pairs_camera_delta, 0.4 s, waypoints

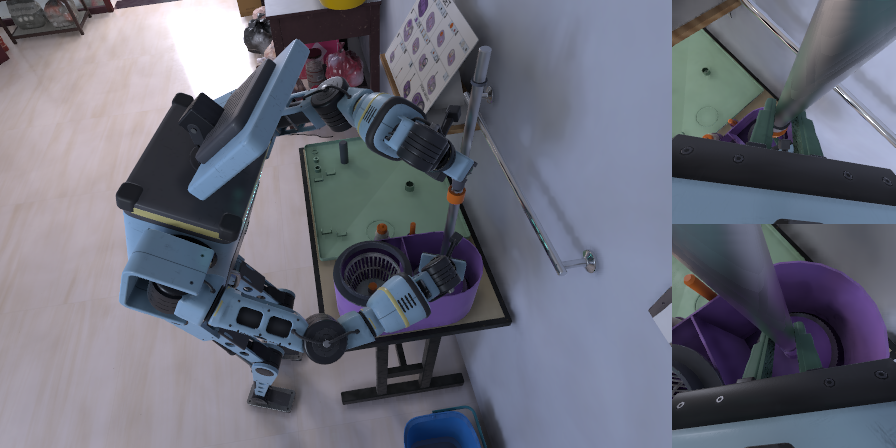R 297 99 1250, 26 -10 96, 95 19 -24, 24. L 274 -125 982, 57 6 82, 66 55 -51, 20. Base. Camera 1959, -7 -63 -77

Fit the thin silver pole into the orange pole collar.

R: position x=+0 y=+0 z=+0 rotation rx=-0.1 ry=-0.1 rz=+0.0 grip=-23 | L: position x=+1 y=+1 z=+3 rotation rx=+1.7 ry=+17.2 rz=+21.7 grip=-20 | base forward=+0 left=+0 turn_left=+0.0
